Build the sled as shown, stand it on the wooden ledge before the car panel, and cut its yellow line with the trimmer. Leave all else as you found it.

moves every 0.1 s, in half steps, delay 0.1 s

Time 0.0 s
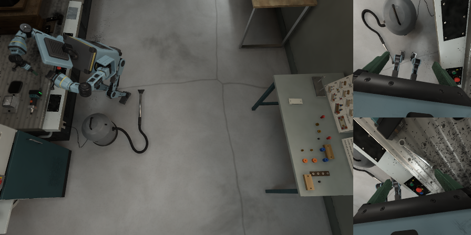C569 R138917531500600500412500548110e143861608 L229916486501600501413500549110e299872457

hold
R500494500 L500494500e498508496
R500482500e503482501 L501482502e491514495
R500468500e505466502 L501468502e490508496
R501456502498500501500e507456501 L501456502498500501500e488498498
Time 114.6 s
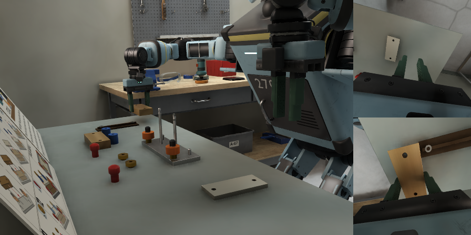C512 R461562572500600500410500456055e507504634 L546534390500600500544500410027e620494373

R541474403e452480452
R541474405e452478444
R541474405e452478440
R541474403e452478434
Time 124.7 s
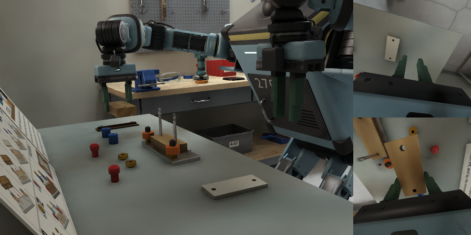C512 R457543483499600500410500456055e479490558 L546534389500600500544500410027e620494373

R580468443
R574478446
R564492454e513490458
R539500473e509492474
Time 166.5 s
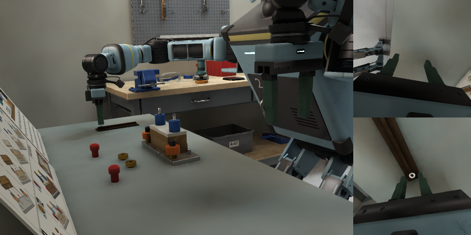C512 R427568543500600500524500403030e482504598 L546534388501600501410501456065e619497373

R500510500
hold
hold
R500500500502500500470
hold
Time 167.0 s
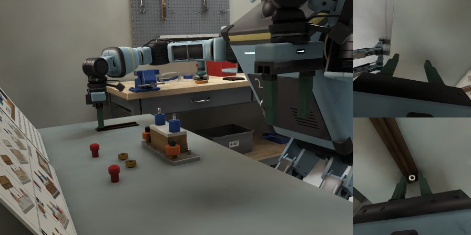C512 R427570543500600500524500403030e481506597 L546534388501600501410501456065e619497373

hold
hold
hold
hold
R500488500
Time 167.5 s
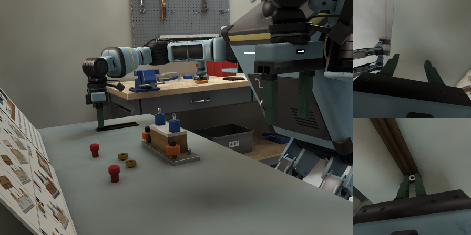C512 R427570543500600501524501403014e481506597 L546534388501600501410501456065e619497373

R500464500
R513448484
R535448457e500474496
R552456436500502498500e495476482
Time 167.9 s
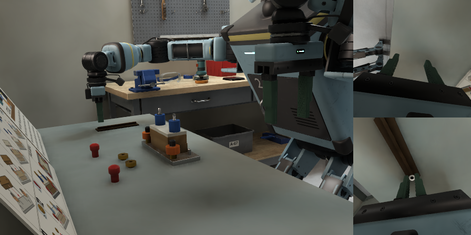C512 R428564542499600500524501403014e482503597 L546534388501600501410501456065e619497373

R560464426e495482478
R565470424e493484472
R565474424500500500500e491486466
R563472422e491484460
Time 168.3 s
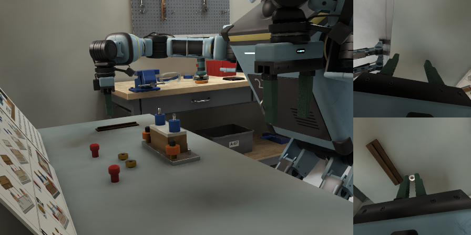C512 R441555527500600500523500403014e480499593 L546534388501600501410501456065e619497373

R565472422500502500500e492484454
R563468422e492482448
R563472422e492482444
R565472422e496482440
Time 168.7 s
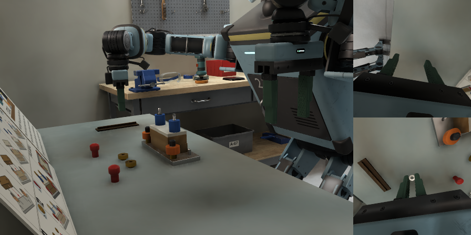C512 R454549509499600500522501403014e478495583 L546534388501600501410501456065e619497373

R565472422500502498500e498482434
R563472422e502480434
R563470422
R565472424
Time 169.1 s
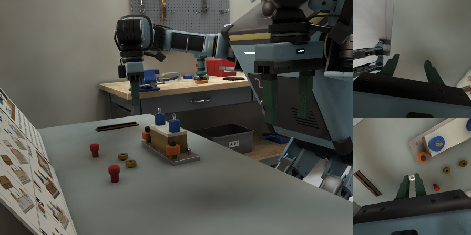C512 R468543492500600501521501402014e478491568 L546534388501600501410501456065e619497373

R565472424500502500500
R565472422e519480425
R563470422e525476421
R563474422e529482421
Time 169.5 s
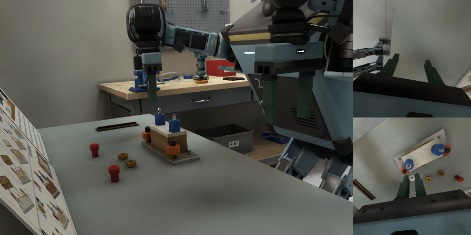C512 R483536475500600501520501402014e480487551 L546534388501600501410501456065e619497373

R563482424498502500500e532482425
R548506442e524498445
R523544473e507520470
R504552494e496524492
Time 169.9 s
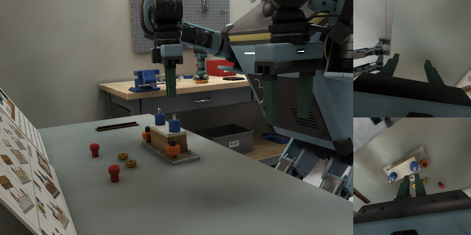C512 R495533459500600501520501402014e487484535 L546534388501600501410501456065e619497373

R500528500e496514500
Re498504504
hold
hold
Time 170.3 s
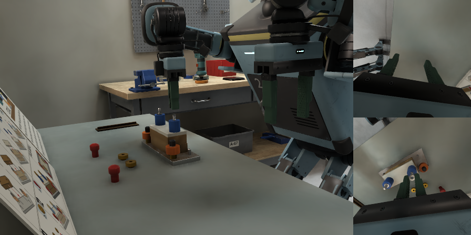C512 R496540458500600500519500402014e486487534 L546534388501600501410501457065e619497373

R498508502
R496518500502500502500
R498518500
R500512498
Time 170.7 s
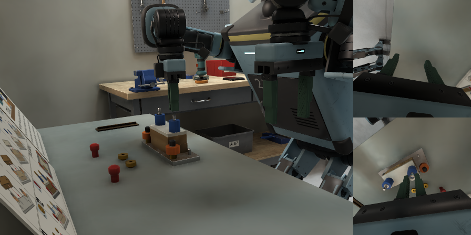C512 R496542458499600501519501402014e486488534 L546534388501600501410501456065e619497373

R500508500
R500508500
R500510500
R500514500
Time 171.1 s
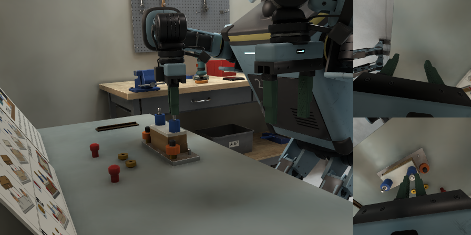C512 R496544458499600501519501402014e486489534 L546534388501600501410501456065e619497373

R500512500
R500510500
R500510500
R500510500
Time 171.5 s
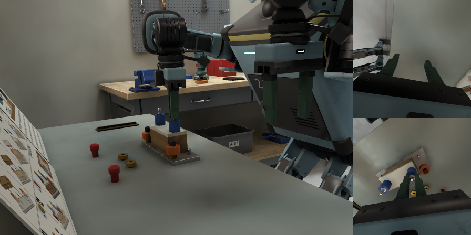C512 R496547458499600501520501402014e485491534 L546534388501600501410501456065e619497373

R500508500
hold
hold
R500500500500500500510
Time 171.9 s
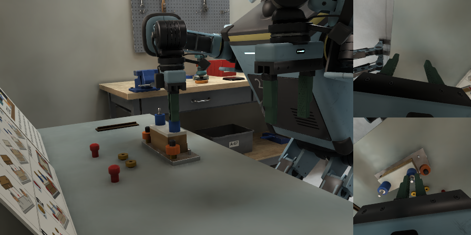C512 R496548458499600501520501402014e485492534 L546534388501600501410501456065e619497373

R500500500500500500503
hold
R500500504
R500500506
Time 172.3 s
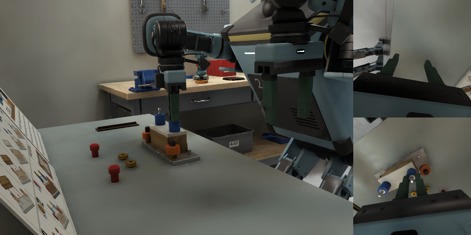C512 R496548458499600501520501402017e485492534 L546534388501600501410501456065e619497373

R498500504
hold
R500500496
R502500490
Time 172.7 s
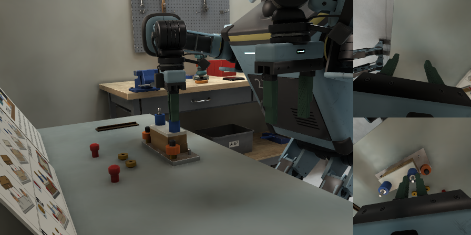C512 R495548458499600501520501402018e485492535 L546534388501600501410501456065e619497373

hold
hold
R500500502
R500500504500500500507
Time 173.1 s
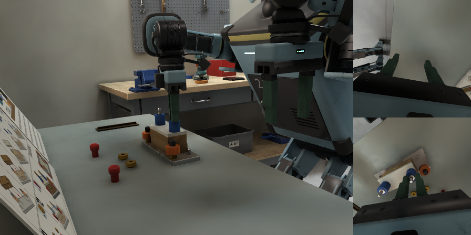C512 R496548457499600501520501402018e486492533 L546534388501600501410501456065e619497373

hold
hold
hold
R500496500
R500472500
